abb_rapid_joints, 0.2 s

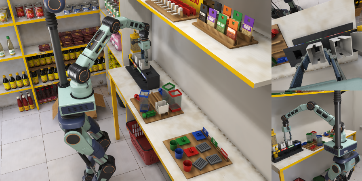R joints -32 47 6 70 -6 64 32, 532 353 165, 1 -1 -100, -12 99 -1, 57. Torso joints 370. Base. Camera 46 -1568 1226, 17 81 -56, 97 -23 -3
MoveAbsJ [-31.6,46.6,6.5,69.6,-5.8,64.0,31.8], vmax, fine, tool0;
g_MoveTo 57.0;
Set_torso [369.7];
Set_base [0.0,0.0,0.0];

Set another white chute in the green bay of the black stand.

MoveAbsJ [-31.6,46.5,6.5,69.9,-5.8,63.7,31.8], vmax, fine, tool0;
g_MoveTo 68.1;
